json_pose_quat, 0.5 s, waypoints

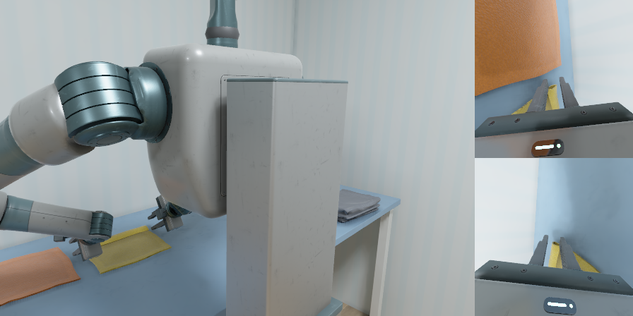R 630 -166 39, 83 -1 -55, -55 1 -83, 30. L 630 122 39, 84 -1 -55, 55 -1 84, 30. Base. Camera -443 455 563, 69 -69 -22, -71 -71 1
{"right": {"position": [0.630, -0.166, 0.039], "rotation": [0.333, -0.618, 0.628, -0.337], "gripper": 0.030}, "left": {"position": [0.630, 0.122, 0.039], "rotation": [0.339, 0.627, 0.618, 0.332], "gripper": 0.030}, "base": [0.000, 0.000, 0.000]}

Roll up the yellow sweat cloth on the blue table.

{"right": {"position": [0.632, -0.158, 0.052], "rotation": [0.209, -0.676, 0.674, -0.211], "gripper": 0.040}, "left": {"position": [0.633, 0.114, 0.053], "rotation": [0.214, 0.677, 0.673, 0.209], "gripper": 0.040}}
